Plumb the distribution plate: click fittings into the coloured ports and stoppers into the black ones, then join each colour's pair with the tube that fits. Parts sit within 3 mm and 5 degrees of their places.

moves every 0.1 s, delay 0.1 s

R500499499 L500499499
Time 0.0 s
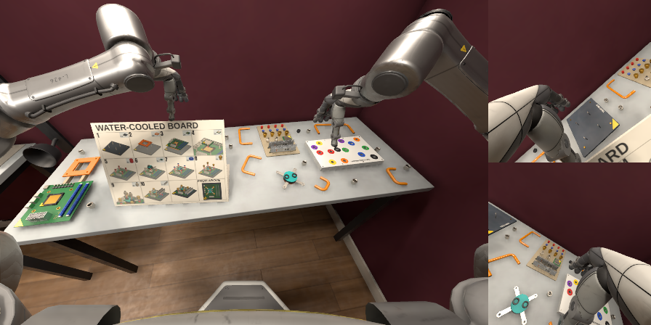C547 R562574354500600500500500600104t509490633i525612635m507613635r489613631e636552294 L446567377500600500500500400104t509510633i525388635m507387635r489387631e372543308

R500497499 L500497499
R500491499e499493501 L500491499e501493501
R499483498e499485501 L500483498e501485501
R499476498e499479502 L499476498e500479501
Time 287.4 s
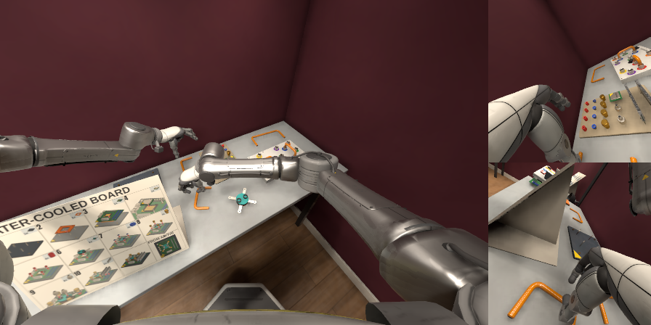C547 R445652349500600500400500496011t516531622i518571624m507547580r489543572e554590325 L432628396518596521447528420104t509510633i525388635m507387635r489457571e366550300

hold
R502499500
hold
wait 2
R502507498500499500500
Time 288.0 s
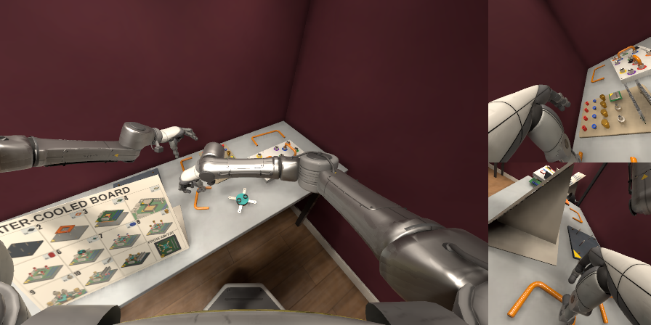C547 R445652349500600500400500496011t516531622i518571624m507547580r489543572e554590325 L432628396518596521447528420104t509510633i525388635m507387635r489457571e366550300

R504514498
R503516498500499500500
R502514498
R501512498
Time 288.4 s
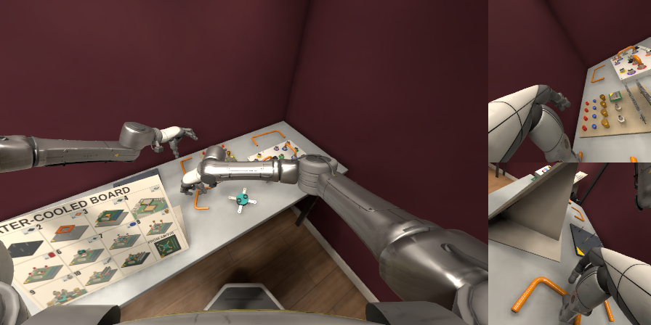C547 R446658349500600500400500495011t516531622i518571624m507547580r489543572e553593324 L432628396518596521447528420104t509510633i525388635m507387635r489457571e366550300

R501510498
R501507499
R501504499
hold
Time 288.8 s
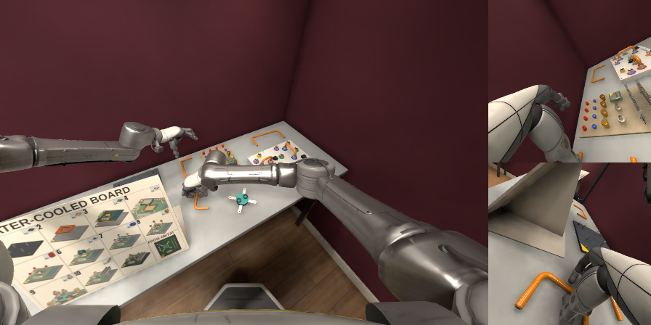C547 R446662348500600500400500495011t516531622i518570623m507547580r489543572e553595323 L432628396518596521447528420104t509510633i525388635m507387635r489457571e366550300

hold
Rt500502500i499499501
Rt501505500i500496501
hold
Rt501505500i501495500
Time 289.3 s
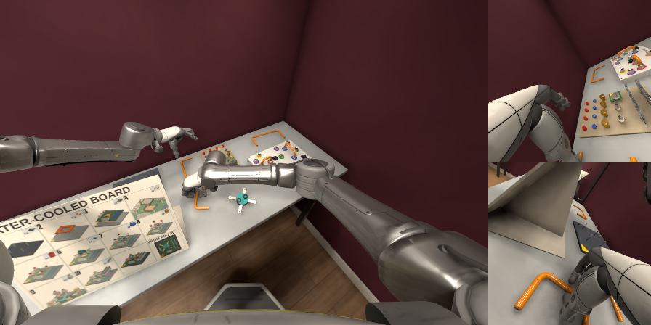C547 R446662349499600500400499495006t517535622i518568624m507547580r489543572e552595323 L432628396518596521447528420104t509510633i525388635m507387635r489457571e366550300

Rt501505500i501495500
Rt501505500i500495500
Rt501505500i500496501
Rt500503499i500498499r500500499
Rt500507497i501494497m500500498r500500497
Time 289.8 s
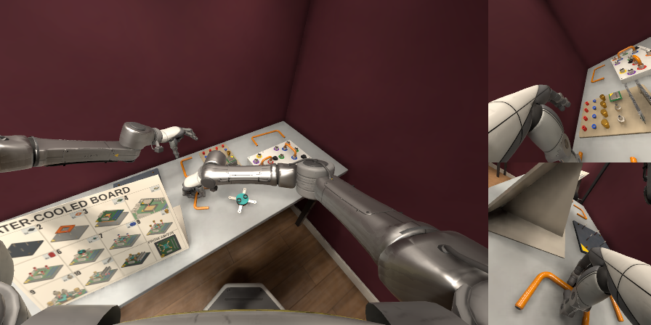C547 R446662349499600500400499495000t518539623i519564624m507547580r489543572e552595323 L432628396518596521447528420104t509510633i525388635m507387635r489457571e366550300

Rt501511495i502489494m500500496
Rt501511495r500500497
Rt501512496i502489495m500500497r500500497
Rt501511496m500500497r500500497
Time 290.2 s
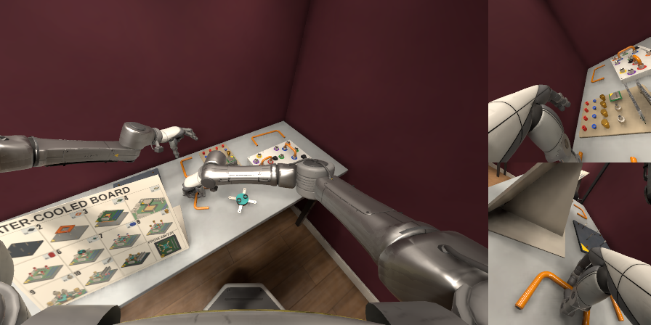C547 R446662349499600500400499495000t518540622i519563622m507547576r489544568e552595323 L432628396518596521447528420104t509510633i525388635m507387635r489457571e366550300

Rt501511496m500500497r500500497
Rt501511496m500500497r500501497
R502499499t501511496m500500497r500501497
R502491499t501511496m500500497r500501497
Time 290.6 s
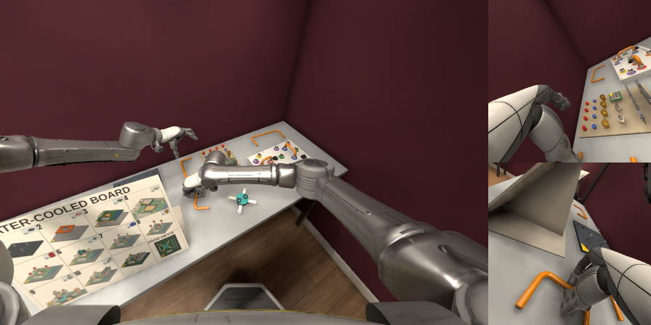C547 R446662349500600500400500495000t518541622i519563622m507547572r489544564e552595323 L432628396518596521447528420104t509510633i525388635m507387635r489457571e366550300

R501481499t501511496m500501497
R501469499500501499500t501511496r500501498
R501460499500502499500t501511496m500501498
R504457503500503499500t501511496m500501499r499502499e505475512
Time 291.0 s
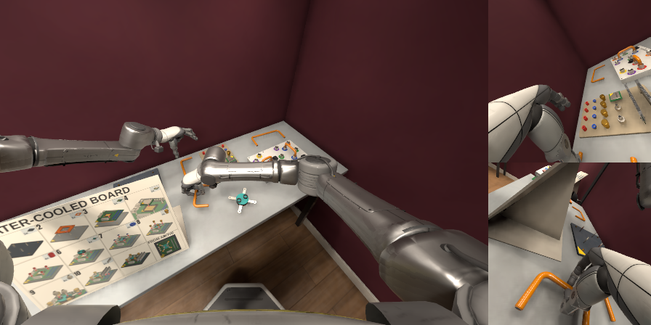C547 R446655348500600500400500495000t518541622i519563623m507548569r489545561e554592324 L432628396518596521447528420104t509510633i525388635m507387635r489457571e366550300

R509460507499503498500t501511495
R516471513499503498500t501511495
R521482518499502499500t501511496
R520490516499502499500t501511496
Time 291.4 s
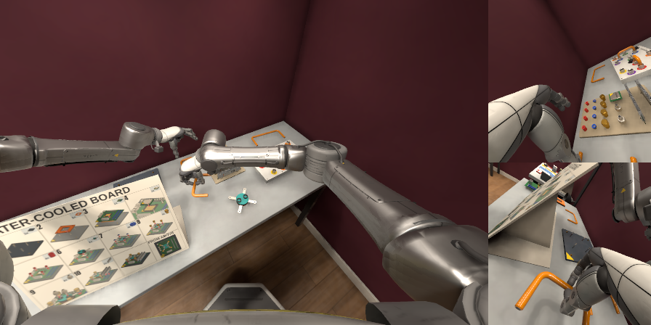C547 R451638353503600499400503500000t518541621i519563623m507549568r488547560e560581329 L432628396518596521447528420104t509510633i525388635m507387635r489457571e366550300

R514494511t501511496
R507496506t501511496
Rt500511496
R501499499500500499500t500511496
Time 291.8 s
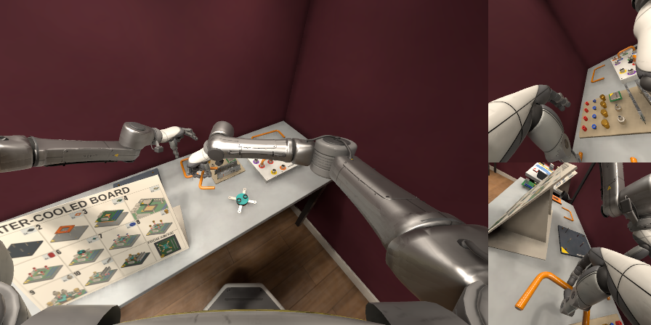C547 R456636357503600498400503502000t518541622i519563623m507549568r488547560e562579330 L432628396518596521447528420104t509510633i525388635m507387635r489457571e365550299

Rt500511496
Rt500511495
Rt500511495
Rt500511496 B502493500
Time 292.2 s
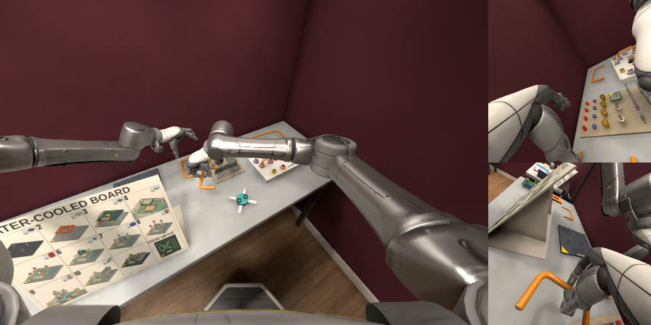C547 R456636358504600498400504502000t518541622i519563623m507549568r488547560e562579330 L432628396518596521447528420104t509510633i525388635m507387635r489457571e366549299

Rt500511496 B504482500
Rt500511496 B508469500
Rt500511496 B510458500
R505499499500500501500t500511496 B513448500
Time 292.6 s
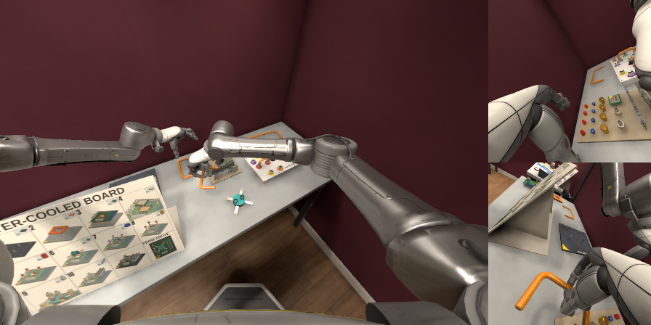C547 R457636358504600498400504502000t518541622i519563623m507549568r488547560e567579331 L433628396518596522447528420104t509510633i525388635m507387635r489457571e371549301

R502499499t500511496 B514442500
Rt500511495 B515439500
Rt500511495 B515439500
Rt500511496 B515442500
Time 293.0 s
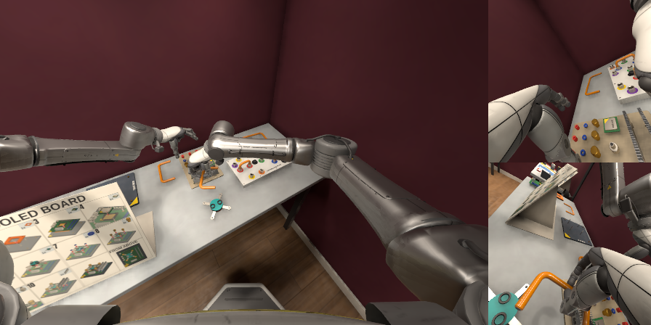C547 R456636358504600498400504502000t518541622i519563623m507549568r488547560e562579330 L432628396518596521447528420104t509510633i525388635m507387635r489457571e366549300

Rt500511496 B513448500
Rt500511496 B511456500
Rt500511496 B508466500
Rt500511496 B505479500
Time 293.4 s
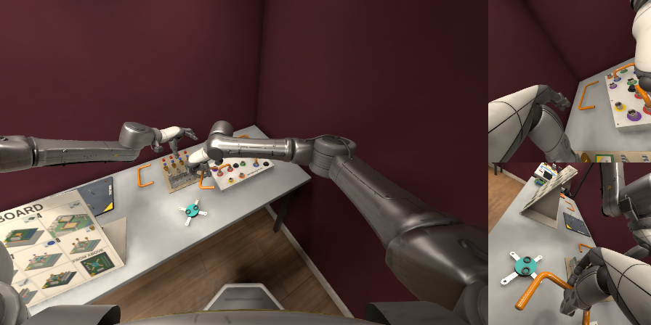C547 R455636357503600498400503502000t518541622i519563623m507549568r488547560e562579330 L431628396518596521447528420104t509510633i525388635m507387635r489457571e366549299

Rt500511496 B502491500
R498499498t500511495
Rt500511495
Rt500511496
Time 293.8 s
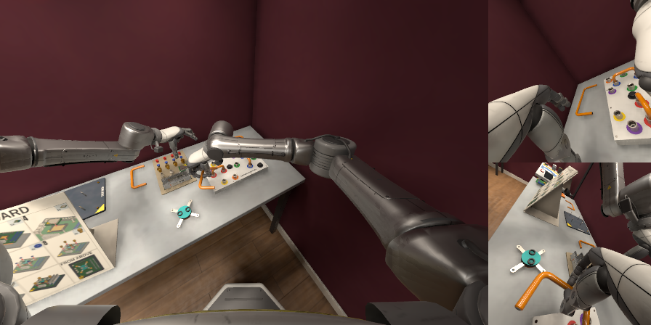C547 R456636357504600498400504502000t518541622i519563623m507549568r488547560e561579330 L431628396518596521447528420104t509510633i525388635m507387635r489457571e365549299

Rt500511496
Rt500511496
Rt500511496
Rt500511496
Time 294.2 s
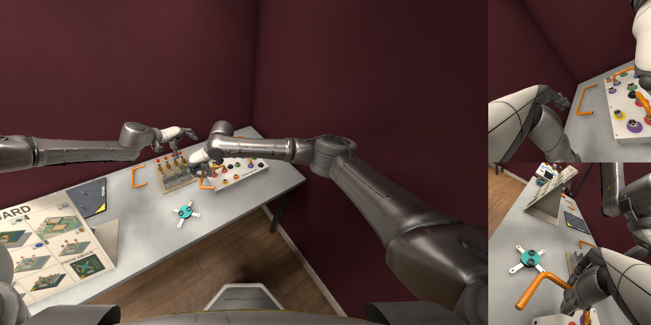C547 R456636358504600498400504502000t518541622i519563623m507549568r488547560e562579330 L432628396518596521447528420104t509510633i525388635m507387635r489457571e366549300

Rt500511496
Rt500511496
Rt500511495 L501497499t501497501i500504501m500502500
R504496498498497501500t500511495 L502487499t501493501i500508501m500505500
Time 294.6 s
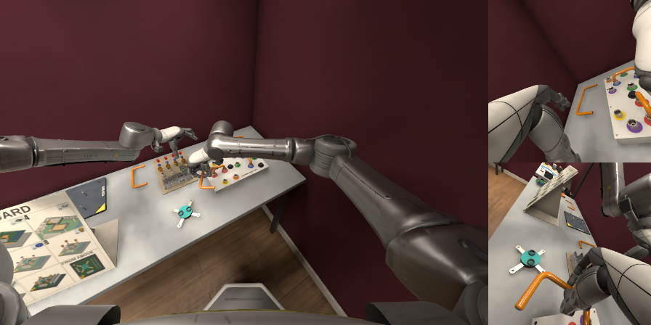C547 R456636357504600498400504502000t518541622i519563623m507549568r488547560e562579330 L432628396518596521447528420104t509510633i525388635m507387635r489457571e366550300

R506493497496494503500t500511496 L502475498501501501500t502490501i500510501m500509500
R509488495493491505500t500511496 L501471498504505503500t502490500i500510500m500510500
R511486495491489506500t500511496 L502472497507510505500t501491500i500510500m500510500
R511485495490488507500t500511496 L501473497508513507500t501491500i500510500m500510500
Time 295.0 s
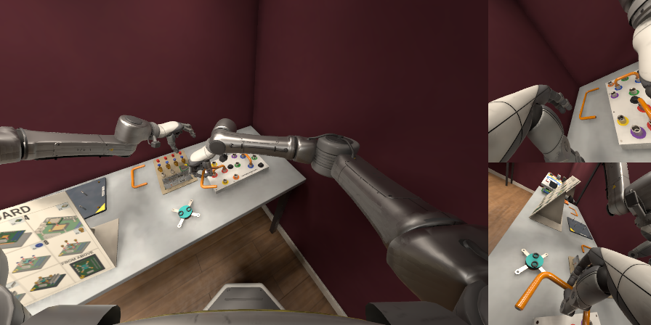C547 R458634356500600493400500493000t518541622i519563623m507549568r488547560e564579330 L432620396517596523444529422085t510499634i525399636m507396635r489457571e365543299

R511484494490487507500t500511496 L502475497509514507500t502491500i500510500m500511500
R511484494490486507500t500511496 L502475498510515507500t502491500i500510500m500511500
R511485494489486507500t500511495 L502477497509515507500t501491500i500510500m500511500
R511485494489487506500t500511495 L502476496509514508500t502491500i500510500m500510500
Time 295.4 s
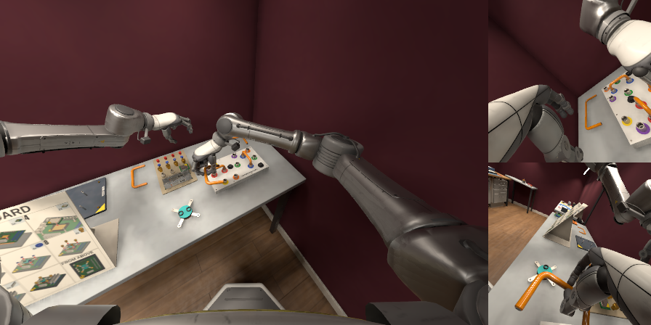C547 R462627354493597478404487475000t518541622i519562623m507549568r488547560e565579330 L432609395513593534427532440060t512488634i525413636m507410635r489457571e363540296

R511484494489487506500t500511496 L502475496510514507500t502491500i500506500m500510500
R511484494490486507500t500511496 L502476496510514507500t502491500i500506500m500505500
R510485493490486507500t500511496 L502477496509514507500t501497500i500505500m500505500
R510486494490488506500t500511496 L503476495509514507500t501497500m500504500
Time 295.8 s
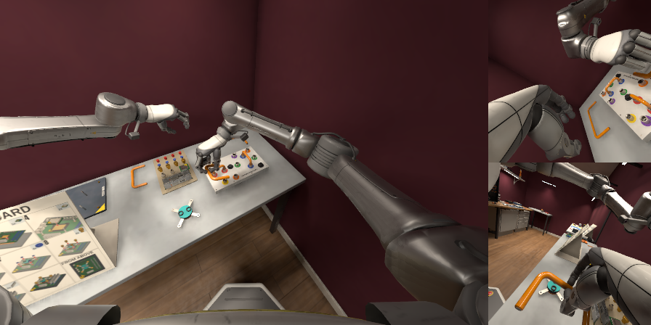C547 R466621351489592462412473460000t518541622i519562623m507549568r488547560e561580330 L432599395511589545413530462038t514476634i525423636m507422635r489457571e361538293

R509487495491489505500t500511496 L503476494509514507500t500498499i500503499m500502499
R508490495493491504500t500511496 L504477492509514508500t501491498i500505499m500504499r500500498
R505493496495494503500t500511495 L505479489510514508500t500499500i500499500m500501500r500500501
R503496497t500511495 L508487484510515507500t500497500i500501500m500502500r500499500
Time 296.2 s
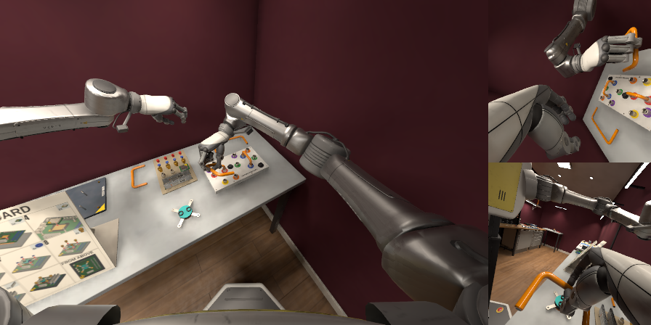C547 R469615349488585449423460451000t518541622i519562623m507549568r488547560e556579330 L433589393512583554404524485028t515471633i525429635m507426635r489457571e360535291

R502498498499499500500t499511496 L511494480509515507500t499503501i500497500m500499501r500500501
Rt499511496 L512498478509514507500
Rt499511496 L512500478509514507500
Rt499511496 L512500478509514507500
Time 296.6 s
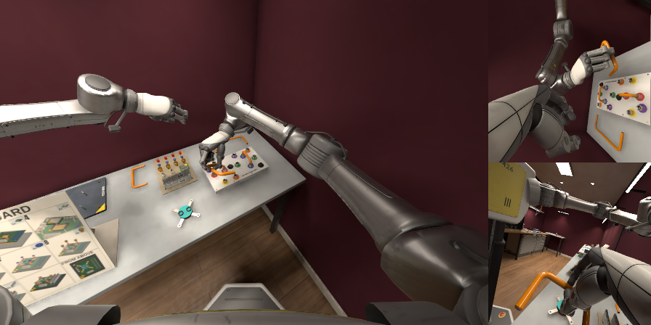C547 R470615348489584447424458450000t518541622i519562623m507549568r488547560e555579330 L437585386516576563401513509029t515472634i525427635m507427635r489457571e358535287

Rt499511496 L512500477509514508500
Rt499511496 L512500477509514508500
Rt499511495 L511500478509515507500
Rt499511495 L511500478509515507500
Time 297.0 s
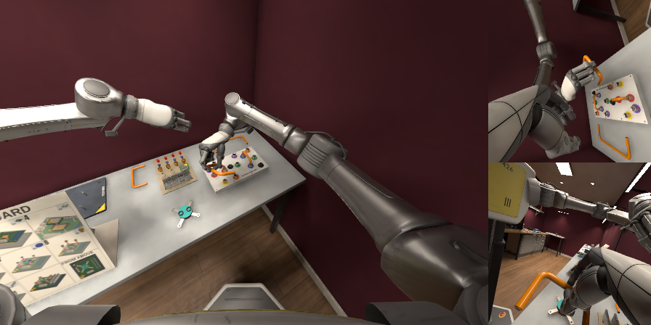C547 R470615348489584447424458450000t518540622i519562623m507549568r488547560e554579330 L442586376522568570405499531030t515472634i525426635m507427636r489457571e357535284

Rt499511496 L512500478509514507500
Rt499511496 L512500478510514507500
Rt499511496 L511500478510514507500
Rt499511496 L511500478509514508500
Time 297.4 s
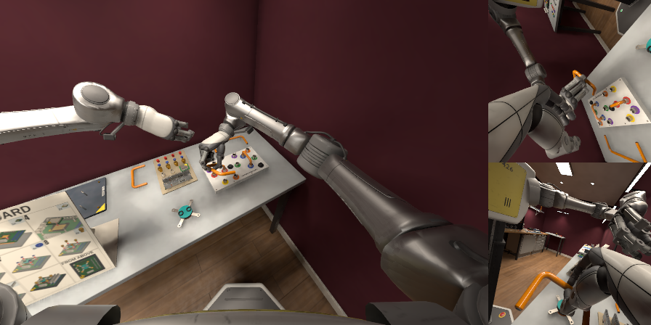C547 R470615348489584447424458450000t518540622i519562623m507549568r488547560e554579330 L447586366532559574416482551030t515472634i525426635m507427636r489457571e355535281

Rt499511496 L512500479509515508500
Rt499511495 L512499479509515508500
Rt499511495 L511500478509514507500
Rt499511496 L511500478509514507500
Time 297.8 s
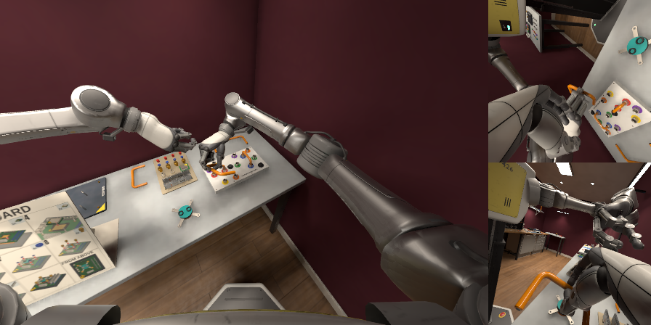C547 R470615348489584447424458450000t518540622i519562623m507549568r488547560e554579330 L451586359540553574430466562030t515472634i525426635m507427636r489457571e355534280

Rt499511496 L511500479509514508500
Rt499511496 L511499479509514508500
Rt499511496 L512499479509514507500
Rt499511496 L512499479509515507500
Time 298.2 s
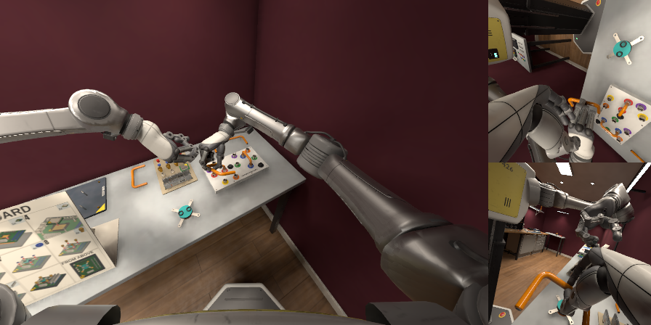C547 R470615348489584447424458450000t518540622i519562623m507549568r488547560e554579330 L456586350550548572448450569030t515472634i525426635m507427636r489457571e355533280

Rt499511495 L511500479509515508500
Rt499511495 L511502480509514508500
Rt499511496 L511505481509514507500
Rt499511496 L508511485509514507500
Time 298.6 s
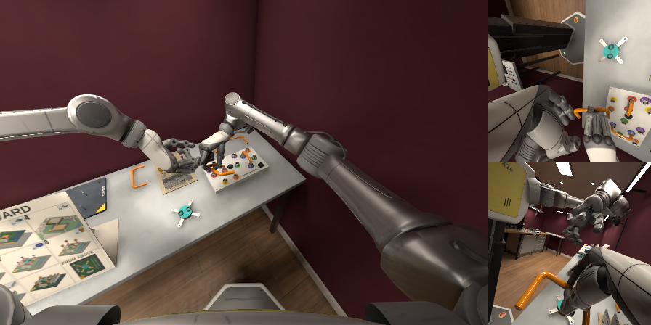C547 R470615348489584447424458450000t518541622i519562623m507549568r488547560e554579330 L461586341560544567470435570030t515472634i525426635m507427636r489457571e355531280

Rt499511496 L505517489510514508500
Rt499511496 L504521493510514508500
Rt499511496 L503521496509514507500e505506511
Rt499511495 L502520498508513507500
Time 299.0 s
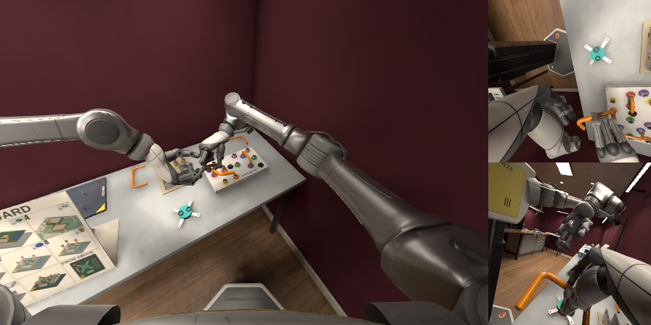C547 R470615348489584447424458450000t518540622i519562623m507549568r488547560e554579330 L463593336569541559492423563030t515472634i525426635m507427636r489457571e356533283

Rt499511495 L501519498507511507500
Rt499511496 L501518498505508505500
Rt499511496 L501516499504505503500
Rt499511496 L501509499
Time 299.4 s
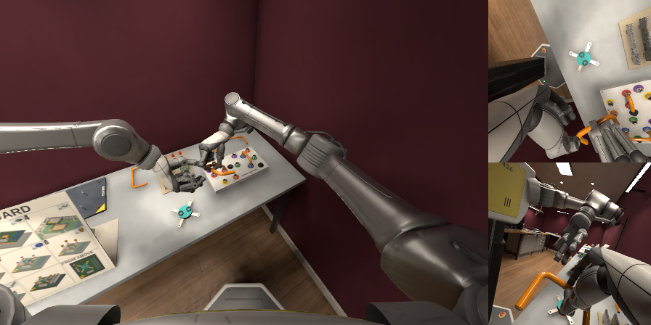C547 R470615348489584447424458450000t518541622i519562623m507549568r488547560e554579330 L464602335575542552509417555030t515472634i525426635m507427636r489457571e357536287

Rt499511496
Rt499511496 L501499498
Rt499511495
Rt499511495
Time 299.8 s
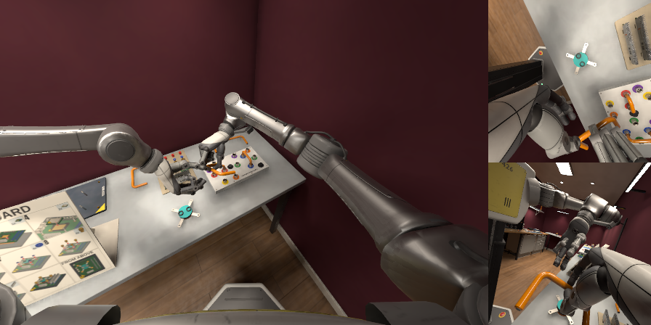C547 R470615348489584447424458450000t518540622i519562623m507549568r488547560e554579330 L464604335576541551510416553030t515472634i525426635m507427636r489457571e358537287

Rt499511496
Rt499511496 L503501501
Rt499511496 L507503503500500501500
Rt499511496 L511504506
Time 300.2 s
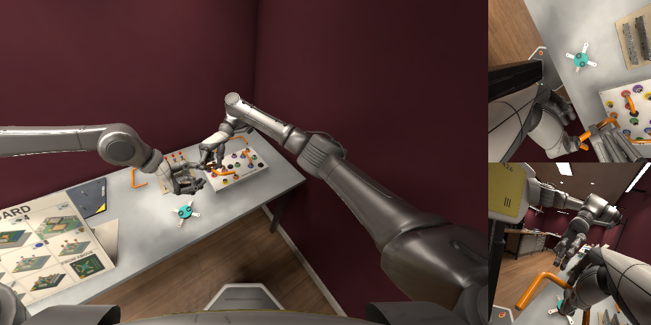C547 R470615348489584447424458450000t518540622i519562623m507549568r488547560e554579330 L464605335575541551510416553030t515472634i525426635m507427636r489457571e358537288

Rt499511496 L514506508
Rt499511495 L515507508
Rt499511495 L515507508
Rt499511496 L513506507
